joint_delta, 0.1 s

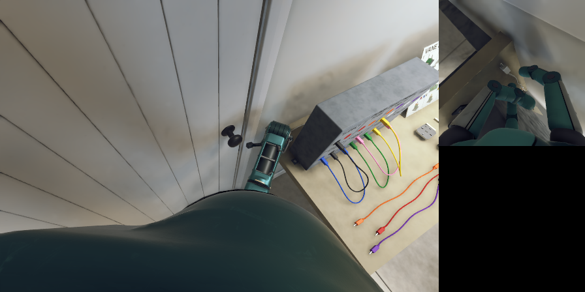R joints 5 19 81 -1 -89 6, 614 -64 884, 75 -16 -64, 63 -13 77, 35, tips 0 29 107, 20 12 152, -21 12 153. Torso joints 756. Base. Head 18 61. Camera 93 21 1634, 47 16 -87, 32 -95 0

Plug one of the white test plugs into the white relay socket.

R499498492500510501499t500501499i500500500m500500499 B500500500 E499500
